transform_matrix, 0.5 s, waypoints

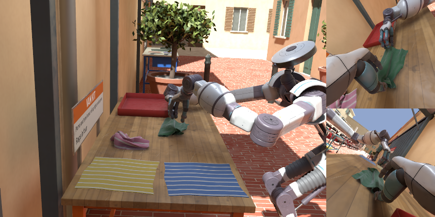R 833 -73 895, 2 61 -79, 3 79 61, 54, tips 21 21 153, 30 95 155, 6 95 154. L 802 149 948, 3 -2 -100, -58 81 -3, 49, tips 21 -23 153, 30 -93 155, 6 -93 155. Base. Camera 881 1900 1459, 0 -97 -26, -100 -2 4
right matrix: -0.999 0.031 0.024 0.833 0.039 0.788 0.614 -0.073 0.000 0.615 -0.789 0.895; gripper: 0.054; thumb: 0.021 0.021 0.153; index: 0.030 0.095 0.155; middle: 0.006 0.095 0.154
left matrix: -0.813 -0.581 0.027 0.802 -0.582 0.813 -0.021 0.149 -0.010 -0.033 -0.999 0.948; gripper: 0.049; thumb: 0.021 -0.023 0.153; index: 0.030 -0.093 0.155; middle: 0.006 -0.093 0.155
base: 0.000 0.000 0.000

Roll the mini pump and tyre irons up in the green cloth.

right matrix: -0.999 0.031 0.024 0.833 0.040 0.789 0.614 -0.061 0.000 0.614 -0.789 0.895; gripper: 0.055; thumb: 0.021 0.020 0.153; middle: 0.006 0.096 0.154
left matrix: -0.813 -0.582 0.027 0.801 -0.582 0.813 -0.021 0.148 -0.010 -0.033 -0.999 0.948; gripper: 0.050; thumb: 0.022 -0.024 0.154; middle: 0.006 -0.093 0.154
